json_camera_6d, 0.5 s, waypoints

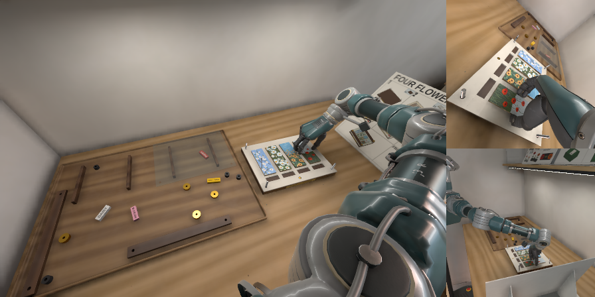R 339 2 718, 0 68 73, -96 20 -18, 50, tips 16 14 124, 24 79 125, 6 79 125, -10 42 58, -22 41 52. Base. Head -38 46. Camera 560, 0 -69 -72
{"arm": {"position": [0.339, 0.002, 0.718], "rotation": [0.266, 0.707, -0.655, -0.964, 0.195, -0.180], "gripper": 0.050, "thumb": [0.016, 0.014, 0.124], "index": [0.024, 0.079, 0.125], "middle": [0.006, 0.079, 0.125], "ring": [-0.010, 0.042, 0.058], "little": [-0.022, 0.041, 0.052]}, "base": [0.000, 0.000, 0.000], "head": [-0.662, 0.804]}

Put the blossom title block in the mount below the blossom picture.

{"arm": {"position": [0.339, -0.029, 0.686], "rotation": [0.265, 0.708, -0.655, -0.964, 0.195, -0.180], "gripper": 0.051, "thumb": [0.016, 0.014, 0.124], "index": [0.024, 0.079, 0.125], "middle": [0.006, 0.079, 0.125], "ring": [-0.010, 0.042, 0.060], "little": [-0.022, 0.041, 0.055]}, "base": [0.000, 0.000, 0.000], "head": [-0.661, 0.804]}
